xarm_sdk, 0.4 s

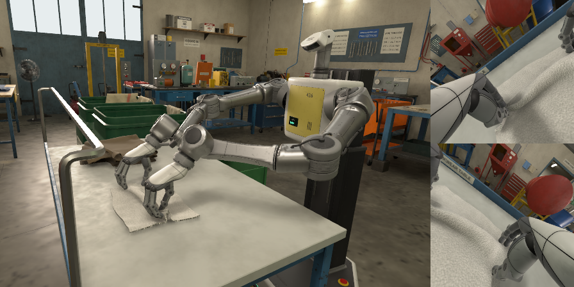R 854 11 823, 9 2 -100, 98 16 9, 51, tips 13 17 134, 25 85 135, 7 85 135, -12 85 131. L 818 233 827, 3 0 -100, -99 -16 -3, 2, tips 18 -45 132, 18 -63 136, 5 -61 135, -11 -56 131. Base. Camera 983 970 1236, -40 -88 -26, -91 40 4
right.set_servo_cartesian([854.2, 11.0, 822.9, 174.7, -0.1, 99.1])
right.set_gripper_position(421)
right.move_thumb(13.1, 17.3, 134.0)
right.move_index(25.0, 84.6, 135.4)
right.move_middle(6.8, 85.1, 135.5)
right.move_ring(-11.7, 85.2, 131.3)
left.set_servo_cartesian([817.8, 233.3, 826.9, -178.3, -0.1, -80.8])
left.set_gripper_position(13)
left.move_thumb(17.7, -44.5, 132.4)
left.move_index(17.7, -63.3, 135.7)
left.move_middle(5.1, -61.4, 135.3)
left.move_ring(-10.9, -55.8, 131.5)
base.move(0.0, 0.0, 0.0)

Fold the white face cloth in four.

right.set_servo_cartesian([853.7, 11.3, 820.7, 174.7, -0.1, 99.1])
right.set_gripper_position(424)
right.move_thumb(12.8, 16.3, 134.1)
right.move_index(24.9, 84.8, 135.5)
right.move_middle(6.8, 85.0, 135.5)
right.move_ring(-11.7, 85.0, 131.3)
left.set_servo_cartesian([817.8, 233.3, 826.8, -178.3, -0.1, -80.8])
left.set_gripper_position(0)
left.move_thumb(21.7, -75.6, 116.3)
left.move_index(21.2, -40.3, 125.9)
left.move_middle(5.8, -51.1, 130.3)
left.move_ring(-10.9, -56.1, 131.4)
base.move(0.0, -0.2, 0.0)
